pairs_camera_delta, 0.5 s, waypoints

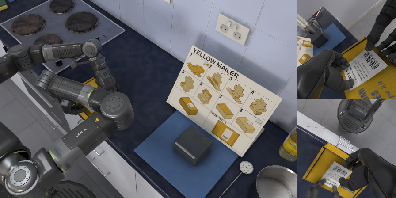R -274 21 1214, 64 -5 77, -45 79 43, 31, tips 15 24 124, 21 69 125, 4 72 126, -12 71 122, -27 72 109. L -196 -14 1280, -8 65 75, -63 -62 47, 34, tips 15 -22 124, 21 -72 125, 3 -71 125, -12 -72 122, -27 -73 109. Base. Camera 1108, 1 -61 -80

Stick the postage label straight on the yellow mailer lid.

R: position x=-13 y=+7 z=-10 rotation rx=+0.9 ry=+0.3 rz=+1.5 grip=-1 thumb thumb_x=+0 thumb_y=+1 thumb_z=+0 index index_x=+0 index_y=+0 index_z=+0 middle middle_x=+0 middle_y=-2 middle_z=-1 ring ring_x=+0 ring_y=+0 ring_z=+0 little little_x=+0 little_y=+0 little_z=+0 | L: position x=-1 y=+3 z=+6 rotation rx=+0.2 ry=-0.8 rz=+0.5 grip=+4 thumb thumb_x=+0 thumb_y=+0 thumb_z=+0 index index_x=+0 index_y=+0 index_z=+0 middle middle_x=-1 middle_y=-7 middle_z=+4 ring ring_x=+0 ring_y=-1 ring_z=+0 little little_x=+0 little_y=+0 little_z=+0 | base forward=+0 left=+0 turn_left=+0.0
